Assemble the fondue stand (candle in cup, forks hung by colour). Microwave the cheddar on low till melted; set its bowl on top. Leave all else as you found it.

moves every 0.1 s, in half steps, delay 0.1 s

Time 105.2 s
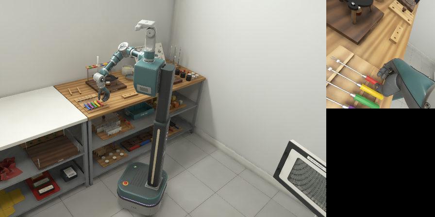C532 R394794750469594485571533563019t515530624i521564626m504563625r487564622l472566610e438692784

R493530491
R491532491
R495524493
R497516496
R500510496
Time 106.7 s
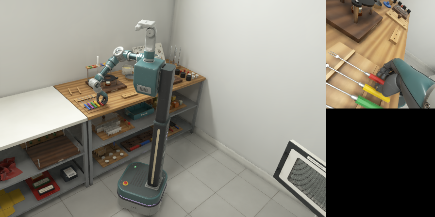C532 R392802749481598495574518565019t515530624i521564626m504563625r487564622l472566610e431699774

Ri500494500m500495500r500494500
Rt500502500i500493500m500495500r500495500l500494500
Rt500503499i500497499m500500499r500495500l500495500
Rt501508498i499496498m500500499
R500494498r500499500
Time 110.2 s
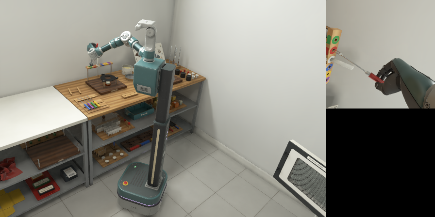C532 R365716841536513592408490537011t515532625i521559626m504559625r488557622l472555610e443669785

R492516515503492492500
R498506502500496498500
hold
hold
hold
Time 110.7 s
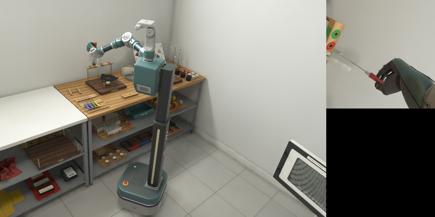C532 R363717846529508595405497530011t515532625i521559626m504559625r488557622l472555610e445672787

hold
R498508496510500503500
R496516498519502506500
R496518500516502504500
R497512506
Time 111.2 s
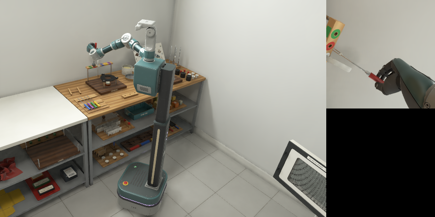C532 R363719846530502595405493530011t515532625i521559626m504559625r488557622l472555610e443675786

R501508508
R503508506
R502506502
R500506496
hold
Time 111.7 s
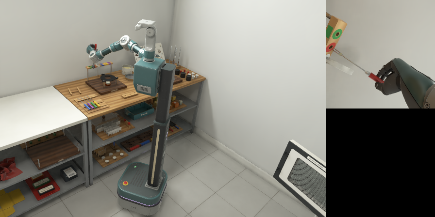C532 R362722848530500595405491530011t515532625i521559626m504559625r488557622l472555610e441678785

R502504496
hold
R502502498
R502500498
R502492496
R502484496t502508498i500495498m500499500r500499500
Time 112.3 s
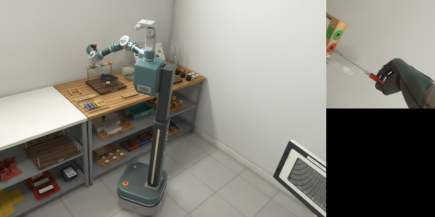C532 R362722848530500595405491530011t513532625i521559626m504559625r488557622l472555610e441679785

hold
R502492496
hold
hold
hold
hold
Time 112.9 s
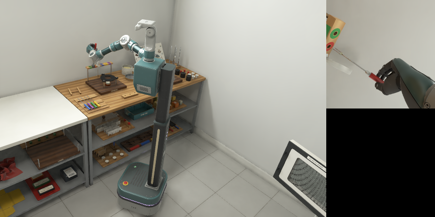C532 R362720848530500595405492530011t514532625i522559626m504559625r488557622l472555610e441677785

R502496496
R504496497
R504496497
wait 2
Rt502508497r500498499
R503498490
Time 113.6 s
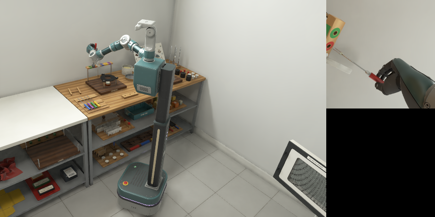C532 R362720848530500595405492530011t514532625i522559626m504559625r488557622l472555610e441677785

R505498478
R506496468
R508496467
R507500477
R503504494
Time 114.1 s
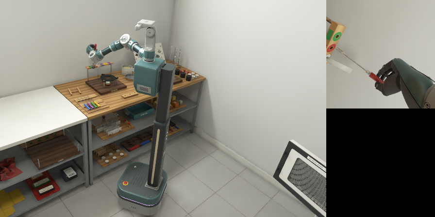C532 R363720842530500595405492530011t515533624i522559626m504559625r488556622l472555610e441675785

R500506504
hold
hold
hold
R510498499
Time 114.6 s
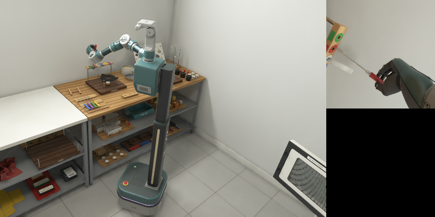C532 R363721843530500595405492530011t515533624i522559626m504559625r488556622l472555610e441676785

R516502502
R512506503
R504510500
R500508496
hold
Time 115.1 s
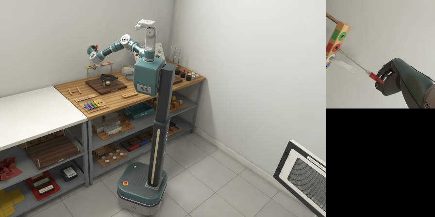C532 R364723844530500595405492530011t515533624i522559626m504559625r488556622l472555610e442676786

hold
hold
R500508500
R496520502
R494528501
R496526500
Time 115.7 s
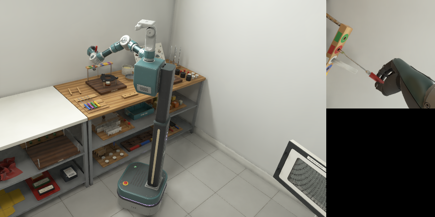C532 R364725844530500595405492530011t515533624i522559626m504559625r488556622l472555610e441678785

R498516498
Rt500507499i499494498m500498499
hold
hold
R498514502496500498500
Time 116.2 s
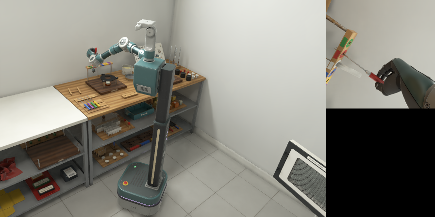C532 R363729845530500595405492530011t515532625i521559626m504558625r488556622l472555610e439681784

R491536509493500493500
R482558516488500484500
R476568519482500480500
R480564514482498482500
R491556505489498489500
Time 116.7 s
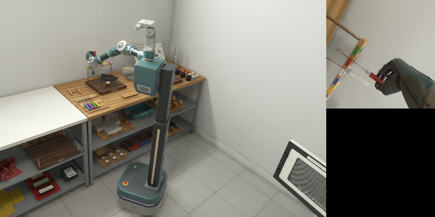C532 R359740848531505595405503531011t515532625i521559626m504558625r488556622l472555610e436689781

R500544500495500495500
R502536498
R502518496
R502506496
hold
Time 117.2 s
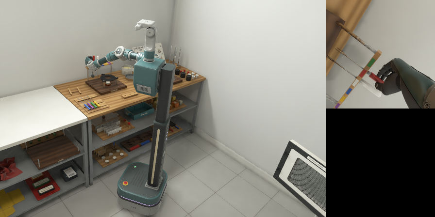C532 R357752850531509595405510530011t515532625i521559626m504558625r488556622l472555610e433698777

hold
R504508497t501506499i500496499
R502516496t500502500i500499500m500499500r500499500
R503514494t500499500i500501500m500501500r500501500l500501500
Rt500499500i500501500m500502500r500502500l500502500
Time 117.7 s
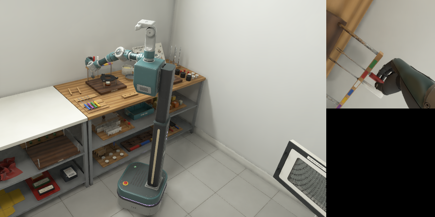C532 R357754850531509595405510530012t515532625i522560626m504558625r488556622l472555610e433700776

R503496494t500498500i500502500m500503500r500503500l500503500
R501494490t500498500i500502500m500503500r500503500l500503500
R497492461500504504500t500497500i500503500m500503500r500504500l500503500
R492492431497510510500t500499499i500503499r500505500l500507500
R500500419493522521500t500500499l500507500
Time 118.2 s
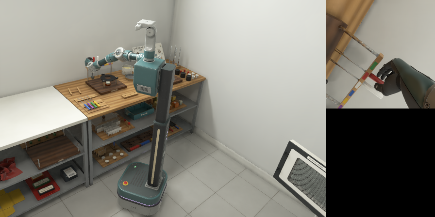C532 R357754847532510594405509531018t515529625i522562626m504562625r488560622l472558610e432700775

R513512423490532531500t500501499i500500499m500501500r500503500l500506500
R522520430488538535500t500501500
R524520434488538535500
R524520434488538535500
R524520432488538537500
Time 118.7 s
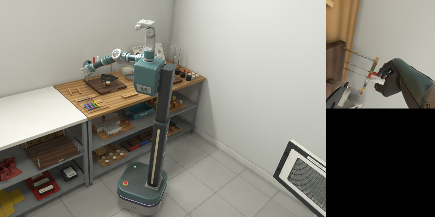C532 R360758828550528581417490555019t515530624i522564625m504563625r488564622l472566610e427702768

R524518432488540537500
R526518435488540537500
R526518435488538535500
R526518435488538535500
R528520435488538535500
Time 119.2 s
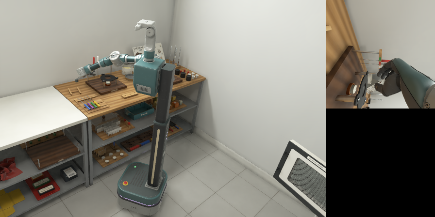C532 R366765810561556557447474581019t515530624i522564625m504564625r488564622l472566610e424705762

R528520435488538537500
R530518435488540537500
R528520435488540537500
R530522435488538535500
R530522435486538535500
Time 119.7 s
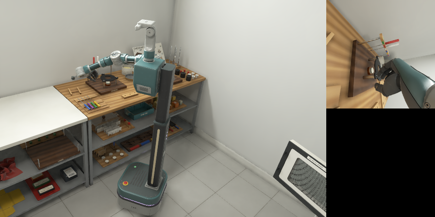C532 R372772792553580529488473596019t515530624i522564625m504564625r488564622l472566610e425705764

R530520435486538537500
R530522435488538537500e517494528
R530522435488538537500e511484525
R530522435488540537500e517482528
R532524433486540537500e521496531
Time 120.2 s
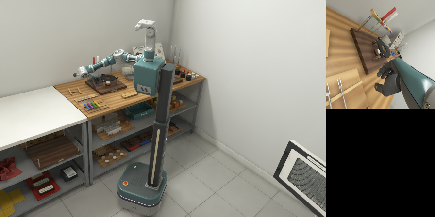C532 R378778775529596505527487595019t515530624i522564625m504564625r488564622l472566610e430703772

R532524433486538537500
R532524433486538537500
R530524433488538535500
R530526431488538535500
R530528433488538535500
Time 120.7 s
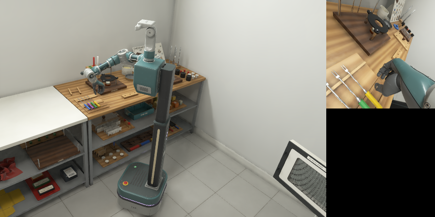C532 R384785757495599489559512580019t515530624i522564625m504564625r488564622l472566610e438705780

R527536445489532529500
R519540460491522521500
R509528479495512511500
R503510492
hold
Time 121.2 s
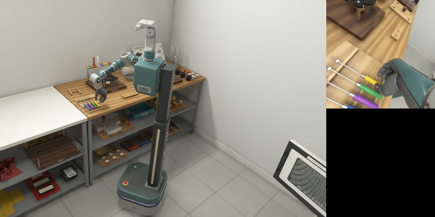C532 R389793744470594485571533563019t515530624i522564625m504564625r488564622l472566610e443712783

R502498498
hold
hold
hold
R500500500
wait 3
R497514496
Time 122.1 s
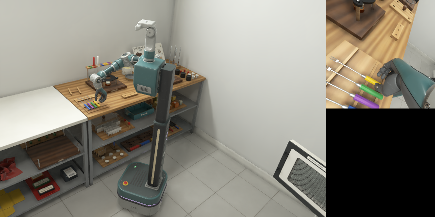C532 R388794745470594485571533562019t515530624i522564625m504564625r488564622l472566610e443712783

R491528493
R491532493
R493524493
R497516496
R498510496502500500500
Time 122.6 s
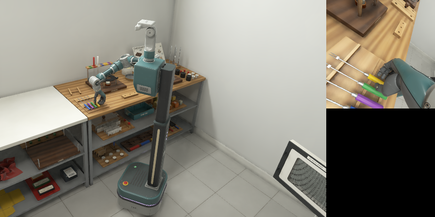C532 R386799744470594485571533562019t515530624i522564625m504564625r488564622l472566610e442715780

R502504498507498495500
R504498500511500489500
R502498498514500486500
R499502494514500486500
R499502494509500489500
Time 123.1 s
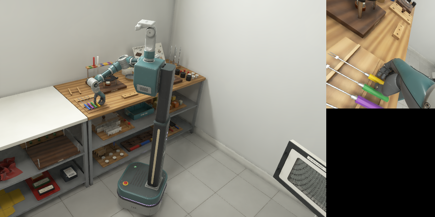C532 R387801744476597491573524564019t515530624i522564625m504564625r488564622l472566610e438716776

hold
hold
hold
hold
R500500498t500505500i499496500m500495500r500495500l500494500
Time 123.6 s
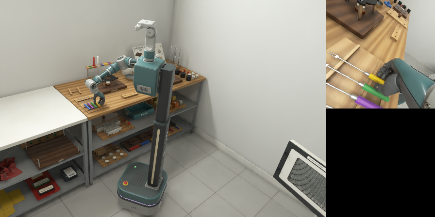C532 R387801744481598495574518565019t515530624i522564625m504564625r488564622l472566610e436717773

hold
R500502498t500505500i500496500m500495500r500495500l501494500
Rt500500499i500495500m500501500r500495500l501493500
R502500498t500505499i500499500m500499500r500495500l500497500
Rt501508498i500498499m500498499
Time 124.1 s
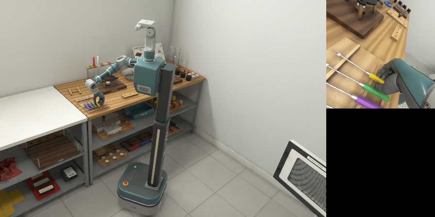C532 R386802744481598495574518565013t515532625i521559626m504560626r488558622l473557610e436717773

R502478498t501509498r500499500
R500440498t500509498i500497499m500498499r500499499l500499500
R500408500500502502500t499507498i500495499r500498499
R503392504498504504500r500498499
R510398521491512507500r500499500
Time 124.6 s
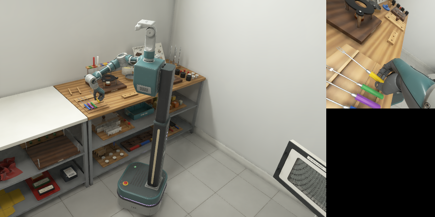C532 R386788744480598495574519564011t516534625i521561626m504559625r487557622l472556610e436712776

R517416544480526516500
R523438563471536523500
R524450569469540526500
R524456569469540526500
R524458565469540526500t499507498r501498499
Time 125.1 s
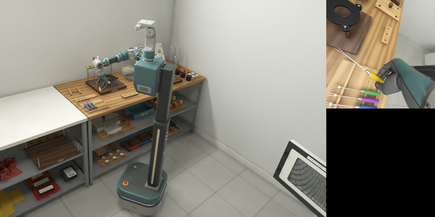C532 R391769758460590483582544536011t516534625i521560626m504559625r487557622l472556610e454703794

R524458565469540526500
R524458565469538524500
R524458565469538524500
R522458565469540526500
R523460563469540526500
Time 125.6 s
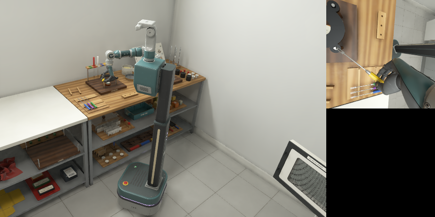C532 R396758776433571479574567492011t516534625i521560626m504559625r488557622l472556610e483699806

R523460563469540526500
R520458565469540526500
R518458569469540526500
R511458576469538526500
R502460583471538527500
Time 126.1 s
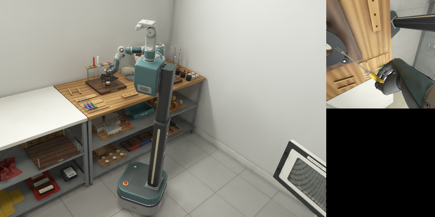C532 R400746794413548490546572449011t516534625i521560626m504559625r488557622l472556610e508694808

R493460590471540527500
R487460593471540527500
R485458595469538526500
R485458595469538524500
R485458595471538525500
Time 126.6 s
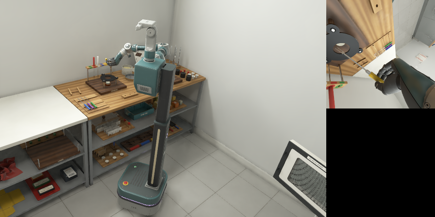C532 R397735820404526513506560420011t516534625i521560626m504559625r488557622l472556610e516691807

R483458595471538527500
R481458594471538527500
R481458592471540525500
R481456592471540525500
R483454593471540527500t498507498i499495498m500499500
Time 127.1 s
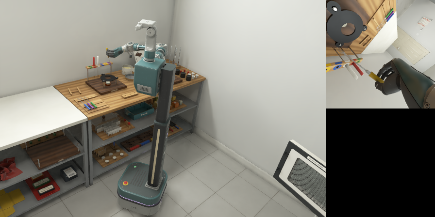C532 R393724847409512541465534412011t516534625i521560626m504559625r488557622l472556610e514692807

R481456594471538527500e461514503
R481456594471538527500e455514503
R482470580475534523500
R487500555482526516500
R494514530489514509500
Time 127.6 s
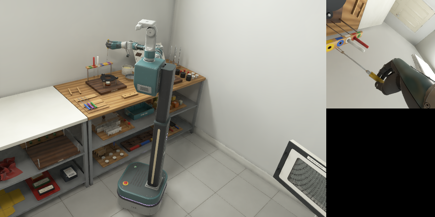C532 R389715872425507565434501424011t515534625i520560625m504559626r488557622l472556610e505696808

R499510510496506503500
hold
hold
hold
hold
hold
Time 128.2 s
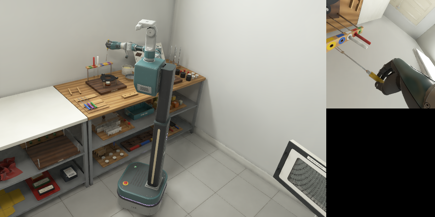C532 R388717875427508568431497427011t515534625i520560625m504559626r488557622l472556610e502698808

R501498494
hold
R503496494
hold
hold
R500506496504500500500
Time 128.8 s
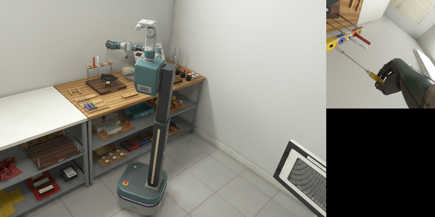C532 R388717875427508568431497427011t515534625i520560625m504559626r488557622l472556610e502698808

R498514496506500501500
R494516497
R490510499
R490508499
R492508497
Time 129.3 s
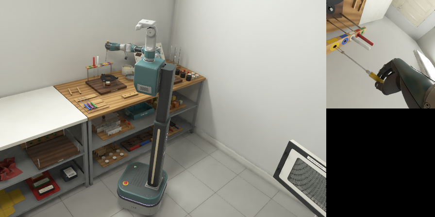C532 R386720875427506568431499427011t515534625i520560625m504559626r488557622l472556610e500700808

R498508496
R503504494
hold
R502498496
hold
hold
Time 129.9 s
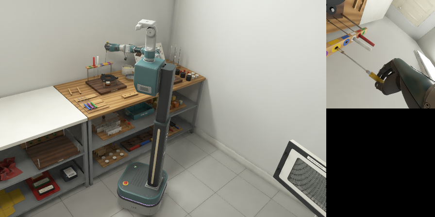C532 R386722875427506569431499427011t515534625i520560625m504559626r488557622l472556610e498701807

R501510492
R499520490
R497528490
R499524492
R501516494
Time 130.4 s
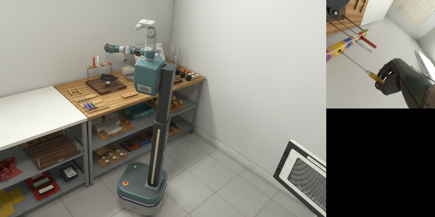C532 R385726874427506569431499427011t515534625i520560625m504559626r488557622l472556610e498703807

R501504494
hold
hold
R501516494502500498500
R497538492504500497500
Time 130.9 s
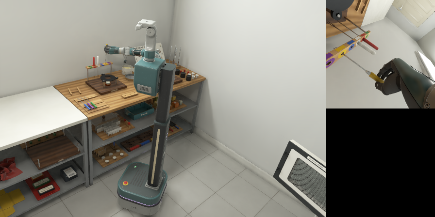C532 R385728874427506569431499427011t515533625i520560625m504559626r488557622l472556610e497704807

R491562487507500491500
R490572485509500489500
R493570487509500491500
R499558492
R501544494502502498500
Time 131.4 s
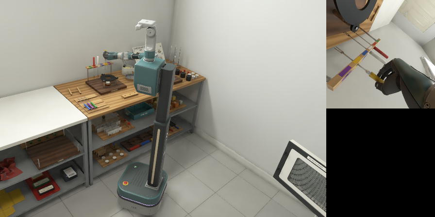C532 R382744872428507569432508427011t515534625i520560625m504559626r488557622l472556610e493711805

R503536494
R502518496
hold
hold
hold
